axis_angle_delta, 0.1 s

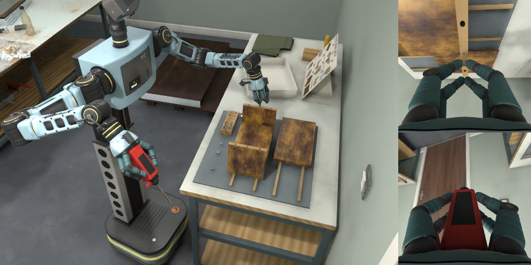R 462 -440 510, 74 -7 -67, 9 100 0, 35, tips 18 -27 129, 19 24 130, -19 25 130, -19 -25 130. L 544 397 248, 34 5 -94, -14 99 0, 3, tips 18 9 131, 19 -10 131, -19 -6 130, -19 6 130. Base. Camera 961 -994 1277, -37 66 -65, 88 47 -3

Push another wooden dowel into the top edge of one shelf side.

right position: 0.0 0.0 0.1; gripper: 2.0; thumb: 0.0 3.1 -1.4; index: 0.3 -4.5 -2.9; middle: 0.3 -4.5 -2.7; ring: 0.3 4.4 -2.8
left position: 0.2 0.0 -0.1; gripper: 0.0; thumb: 0.0 -0.8 -0.4; index: 0.0 1.2 -0.6; middle: 0.0 0.9 -0.5; ring: 0.0 -0.9 -0.5
base: 0.0 0.0 0.0
